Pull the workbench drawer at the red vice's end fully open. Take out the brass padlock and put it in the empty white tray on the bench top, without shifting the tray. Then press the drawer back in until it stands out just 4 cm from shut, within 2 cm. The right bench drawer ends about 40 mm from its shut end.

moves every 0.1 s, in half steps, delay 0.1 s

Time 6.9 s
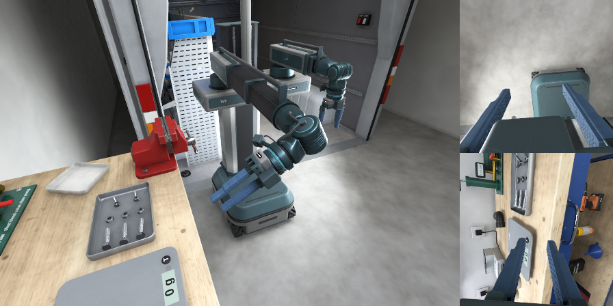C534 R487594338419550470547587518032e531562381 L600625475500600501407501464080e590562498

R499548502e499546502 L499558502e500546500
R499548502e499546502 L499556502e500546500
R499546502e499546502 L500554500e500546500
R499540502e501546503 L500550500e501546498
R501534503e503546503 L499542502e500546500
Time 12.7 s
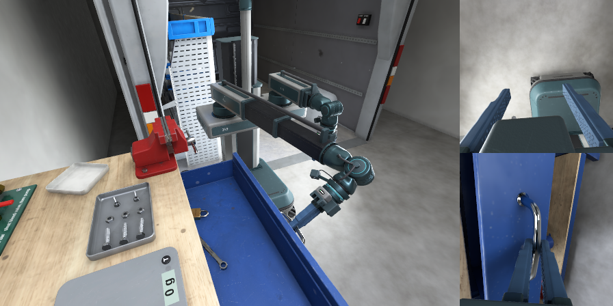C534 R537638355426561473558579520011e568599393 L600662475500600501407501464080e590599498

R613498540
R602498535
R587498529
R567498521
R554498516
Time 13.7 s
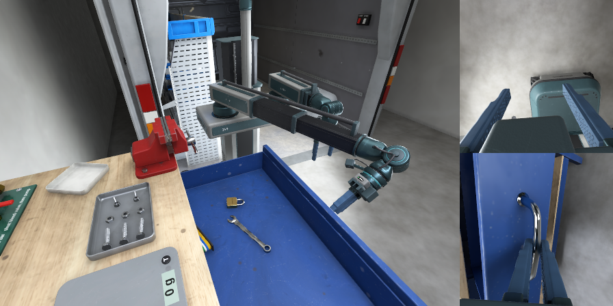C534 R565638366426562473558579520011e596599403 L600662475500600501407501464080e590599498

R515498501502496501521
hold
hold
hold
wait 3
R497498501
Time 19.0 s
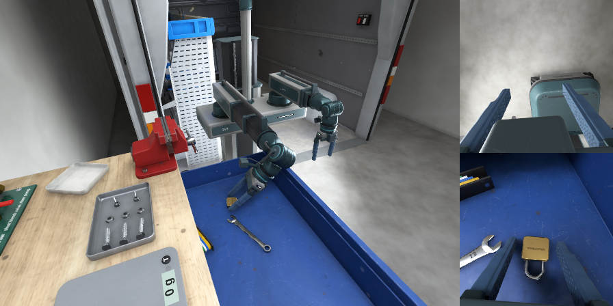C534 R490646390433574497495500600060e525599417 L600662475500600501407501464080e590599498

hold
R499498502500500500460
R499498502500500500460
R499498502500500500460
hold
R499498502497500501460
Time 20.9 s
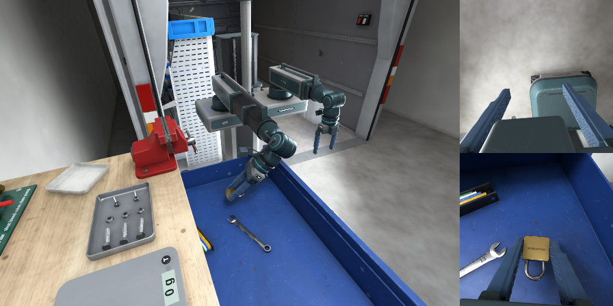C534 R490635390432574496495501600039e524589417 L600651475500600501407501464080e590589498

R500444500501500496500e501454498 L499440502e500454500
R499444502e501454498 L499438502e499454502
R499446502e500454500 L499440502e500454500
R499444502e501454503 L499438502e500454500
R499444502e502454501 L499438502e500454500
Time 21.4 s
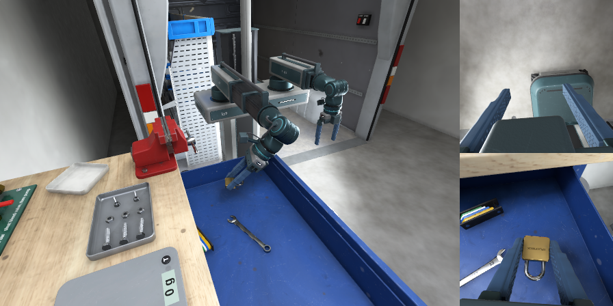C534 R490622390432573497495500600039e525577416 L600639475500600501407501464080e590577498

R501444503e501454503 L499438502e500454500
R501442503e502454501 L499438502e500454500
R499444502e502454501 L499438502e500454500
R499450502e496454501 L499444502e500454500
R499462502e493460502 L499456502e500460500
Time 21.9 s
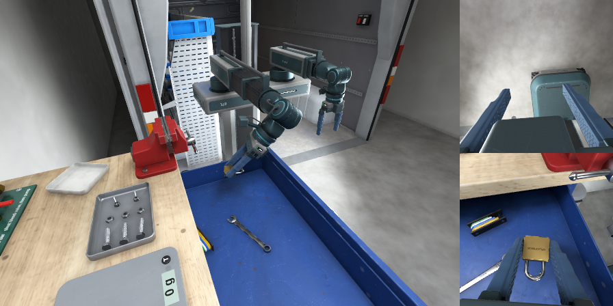C534 R490610390432573497495500600039e525564416 L600626475500600501407501464080e590564498

R499478502e496476501 L499474502e500476500
hold
hold
R472490495500500506500
R444478485498500512500
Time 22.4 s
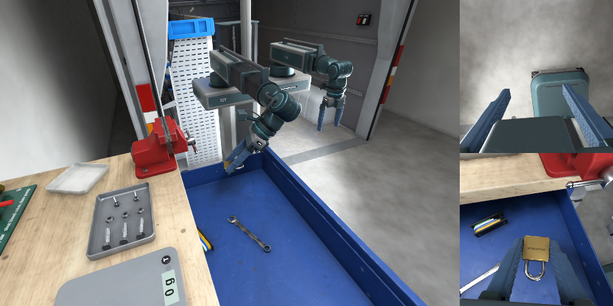C534 R490606390433575497495500600039e524559416 L600622475500600501407501464080e590559498

R417470476498498518500
R405462470497498522500
R395458469496498524500
R395458469497500522500
R395460469495500521500
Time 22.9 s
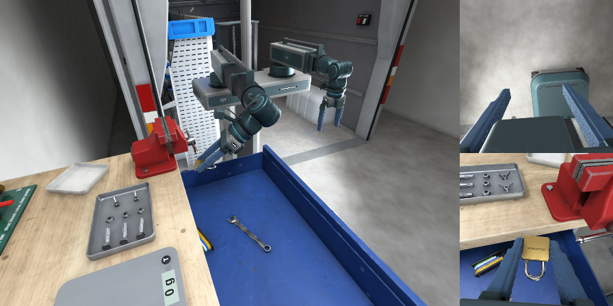C534 R467598383422562495494501600039e512559412 L600622475500600501407501464080e590559498

R395462469495500520500
R394466470496500518500
R393470472497500514500
R393474474496500511500
R392478476497500509500
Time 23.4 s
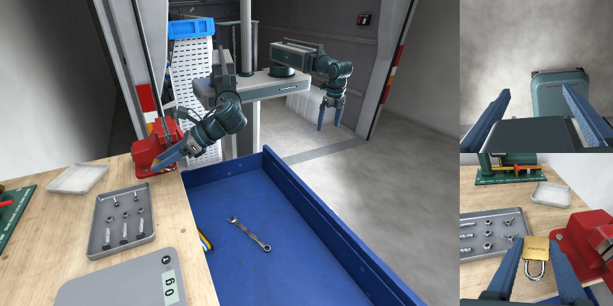C534 R439590375413550494494503600039e494559405 L600622475500600501407501464080e590559498

R392482482496502507500
R390488488
R389494496
R391500503501500498500
R394506515502500494500 L501498503
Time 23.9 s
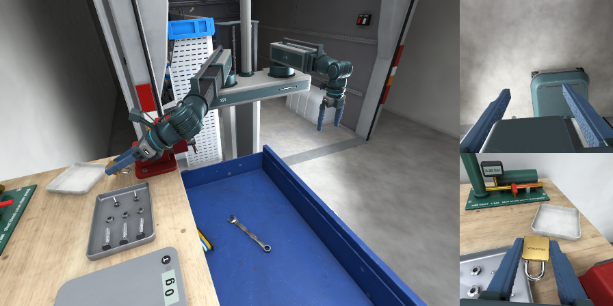C534 R410588371412546494495504600039e471559400 L600622475500600501407501464080e590559498

R395514524501498490500
R400522534503498486500
R402526541503498484500
R405528544506498483500
R411526544506498483500
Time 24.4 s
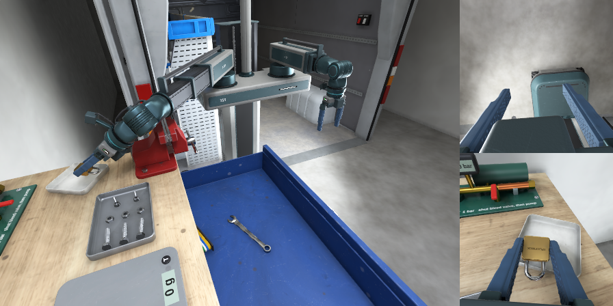C534 R384594378417556494494502600039e445559405 L600622475500600501407501464080e590559498

R444514529
R480502514
hold
hold
hold
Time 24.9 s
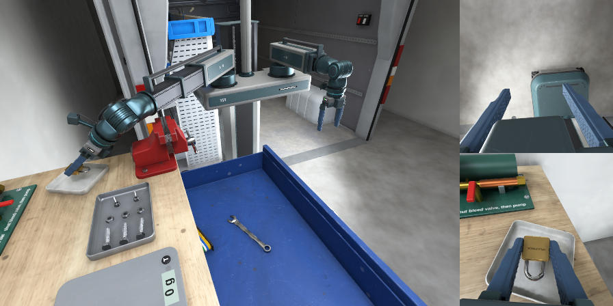C534 R374597383421561495494500600039e433559410 L600622475500600501407501464080e590559498

hold
R502496501
hold
R502496501
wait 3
R496514505501500490500
R490530509501500479500
R491532508501500477500
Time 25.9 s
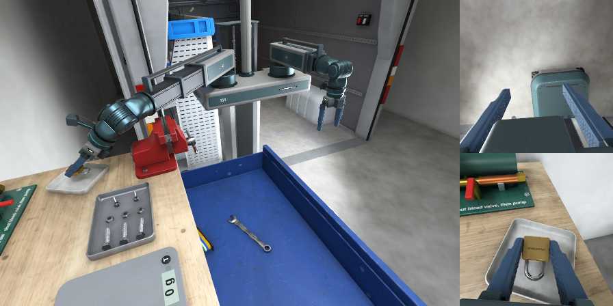C534 R373600383423564495494500600039e432559410 L600622475500600501407501464080e590559498

R497524503501500484500
R502516501500500487500
R501510503501500492511
R501504504499500496500
hold
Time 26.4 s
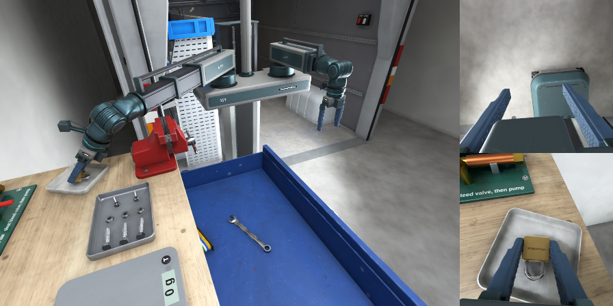C534 R372605384432573496494500600039e425559410 L600622475500600501407501464080e590559498

R501498503500500500500
R502496501
R506486500502498507500
R515474501503498516500
R534462494505496523500
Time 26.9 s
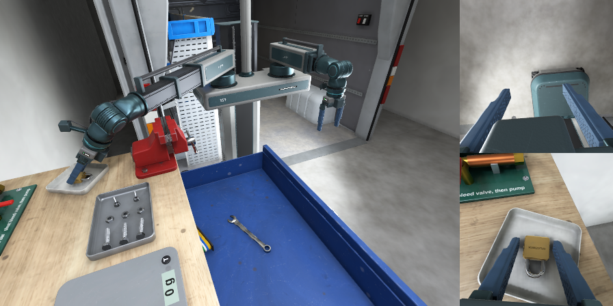C534 R373604384430572496493499600050e426559410 L600622475500600501407501464080e590559498

R554458484502494524500
R578464469497492520500
R593474462494494513500
R603484459489496507500
R606492460485498501500
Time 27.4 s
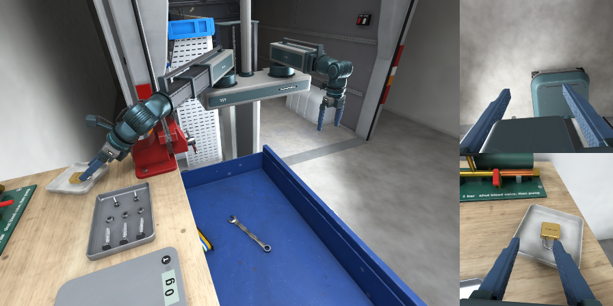C534 R391597377420560492489499599050e445559407 L600622475500600501407501464080e590559498

R606494466484500499500
R609494471484502499460
R609492478481502500460
R611488485481504500460
R611488491481504500500
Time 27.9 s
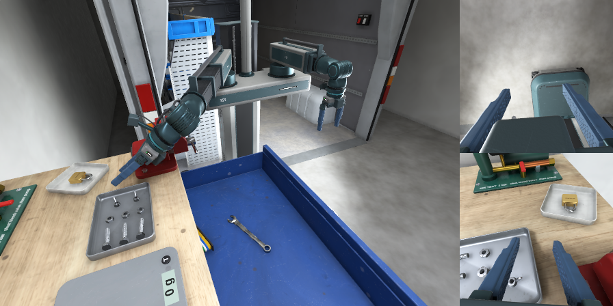C534 R419595368420557483489514598050e469559404 L600622475500600501407501464080e590559498

R611490495481504500460
R612492500482502498471
R613498504485502495500
R612508506491500490500
R611516510496500488500
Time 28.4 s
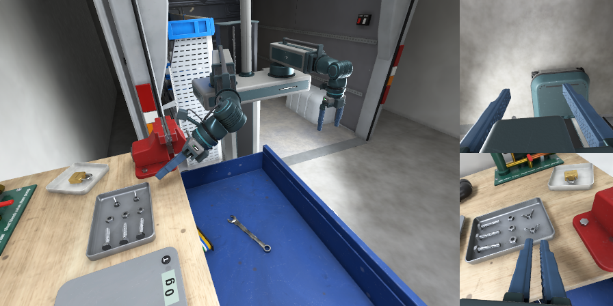C534 R448594367420556476492529595005e494559407 L600622475500600501407501464080e590559498

R611526510501496484500
R610536512509492480500
R608542511515488475500
R608544511517486474500
R611542510519486475500
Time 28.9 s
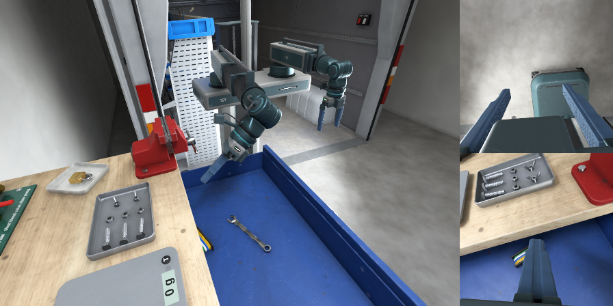C534 R477603369433570476491525596000e512559409 L600622475500600501407501464080e590559498

R613538509520484477500
R614530507519482481500
R612524506516482484500
R613516504513484487500
R613510502509486492500
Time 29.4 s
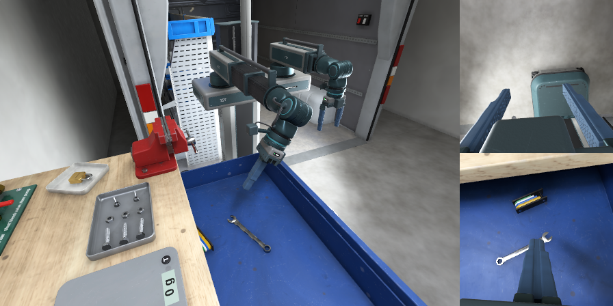C534 R506612371449583479480512597000e528559408 L600622475500600501407501464080e590559498

R612502500505488497500
R611494497503490503500
R609490495502492507500
R609486495501492511500
R608484494501492511500
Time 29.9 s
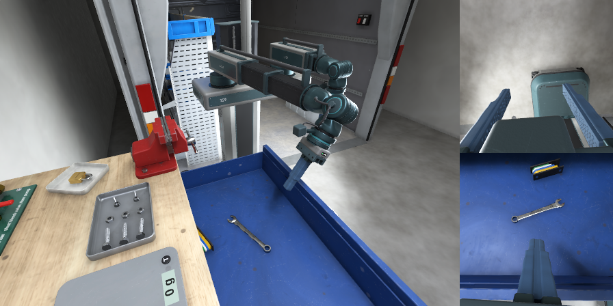C534 R536612369450583478470507595000e553559406 L600622475500600501407501464080e590559498

R608482494500494513500
R608482494504494514500
R601482496506494515500
R564488498
hold
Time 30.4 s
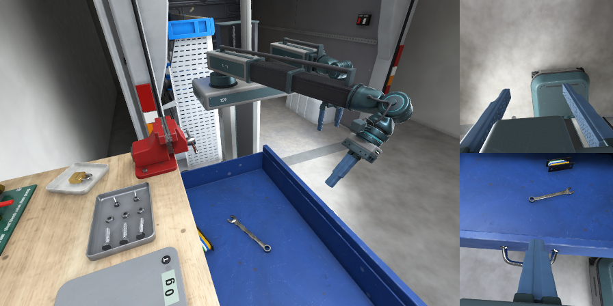C534 R563608368441577477464501593000e582559403 L600622475500600501407501464080e590559498

hold
hold
hold
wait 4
R498500499 L499502502
R497512501e499516497 L499512502e500516500
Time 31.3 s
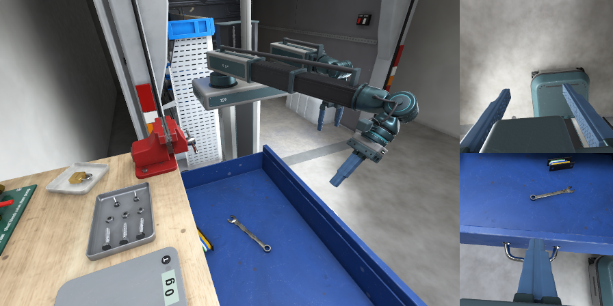C534 R564608368441577477464501593000e585559403 L600622475500600501407501464080e590559498

R497528501e499532497 L497530501e500532500
R499544502e499542497 L498546499e500542500
R500556500e495548496 L500556500e500548500
R499556502e495548496 L499558502e500548500
R497554501e497546497 L499558502e500546500
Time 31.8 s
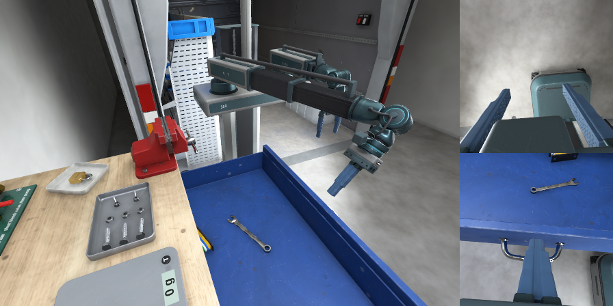C534 R564618368442578478464500593000e585567402 L600631475500600501407501464080e590567498

R497550501499500504500e499546497 L499556502e500546500
R498550499e501546498 L499556502e500546500
R499542502e504546499 L497550501e500546500
R499530502e508538503 L497536501e500538500
hold
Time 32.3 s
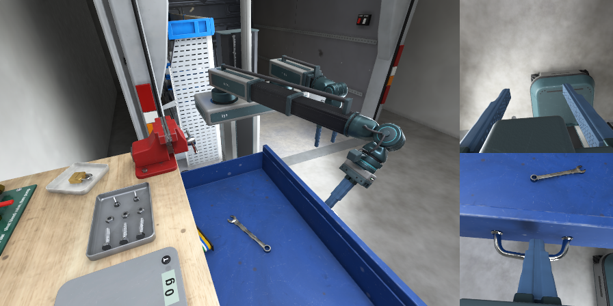C534 R563630368441578477464500593000e585580402 L600644475500600501407501464080e590580498

hold
hold
hold
L500498500
R496498501
R481496494
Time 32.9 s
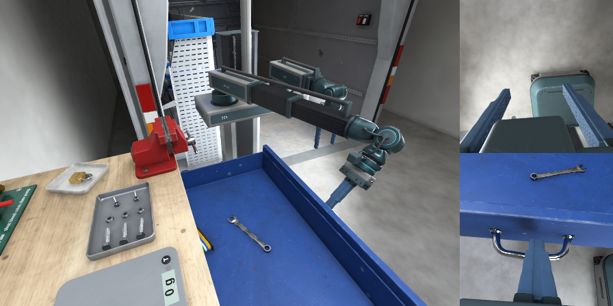C534 R563631368441578477464500593000e585582402 L600645475500600501407501464080e590582498

R468496489
R464496488
R462498487
R440496478
R416496467
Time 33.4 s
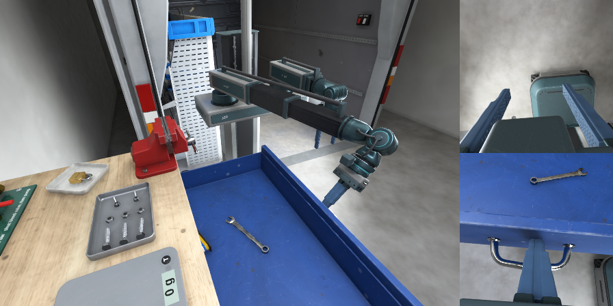C534 R557631365441578477464500593000e580582401 L600645475500600501407500464080e590582498

R398496459 L497498501
R386496455
R383496454
R383496454 L498498499
R383496454
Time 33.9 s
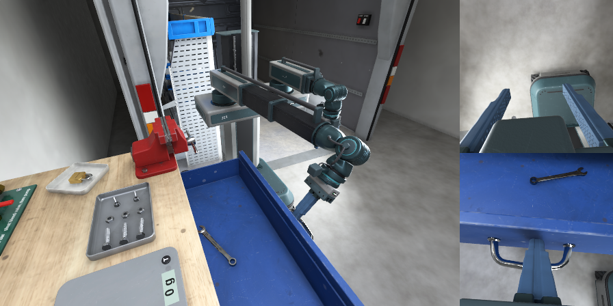C534 R533631356441578477464500593000e560582393 L600645475500600501407500464080e590582498

R383496454
R383496454
R384496455
R385496453
R387496453
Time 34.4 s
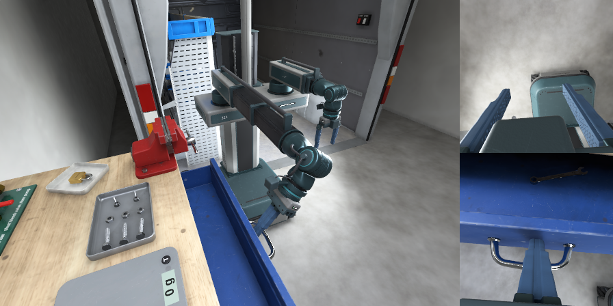C534 R505631345441578478464500593000e536582384 L600645475500600501407500464080e590582498

R394496458
R403496461
R417496465
R425496471
R439496475
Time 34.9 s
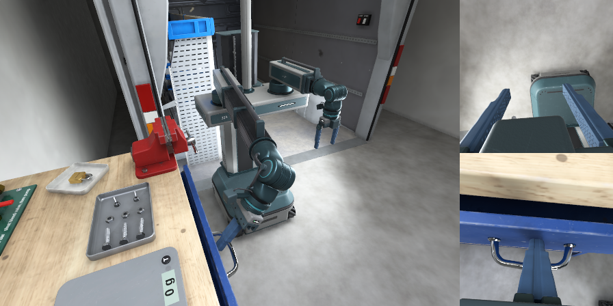C534 R483631336441578478464500593000e516582376 L600645475500600501407501464080e590582498

R450496479
R459496484
R467496487
R476496490
R493492496499500504500
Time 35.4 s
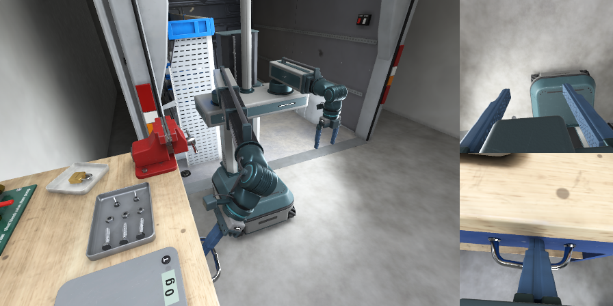C534 R473631333441578478464500593000e507582372 L600645475500600501407501464080e590582498

R523484508497500509500
R552476520494500513500
R572472531493498515500
R574470531492500516532
R572470531494500517500
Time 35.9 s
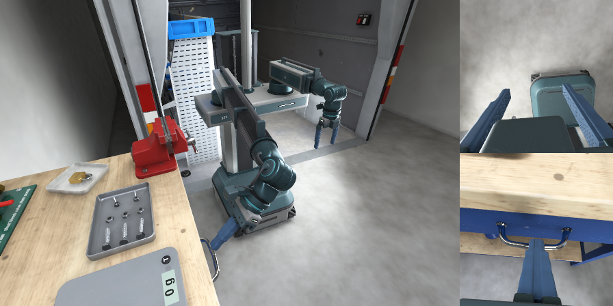C534 R483627336435571475464500593000e517582376 L600645475500600501407501464080e590582498

R563474526496500513500
R537484517497500508500
hold
hold
hold
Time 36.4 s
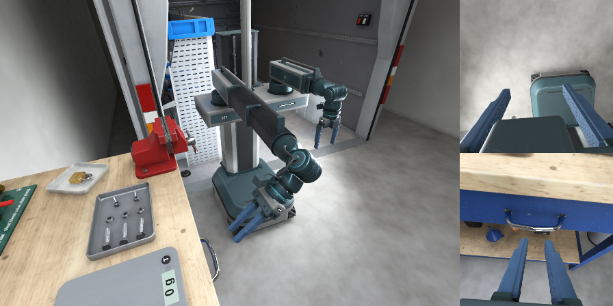C534 R494623340429565473464500593031e531582382 L600645475500600501407501464080e590582498

hold
hold
hold
R499496502
hold
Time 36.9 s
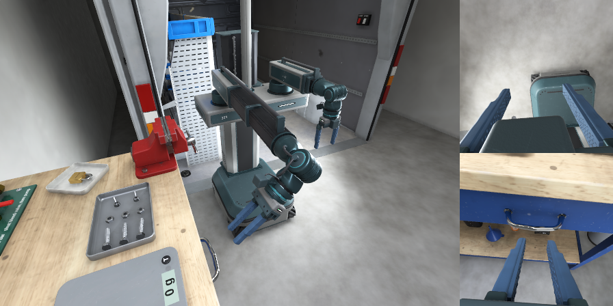C534 R494624340429566473464500593032e531582382 L600645475500600501407501464080e590582498

hold
hold
hold
hold
hold
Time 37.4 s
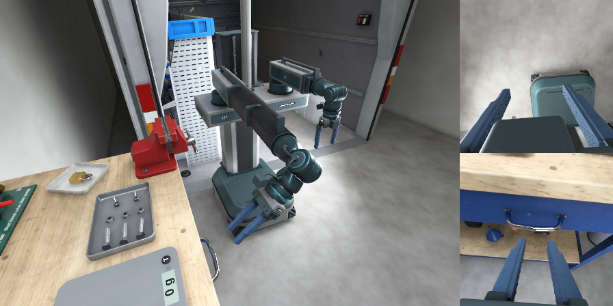C534 R494623340429565473464500593032e531582382 L600645475500600501407501464080e590582498

done
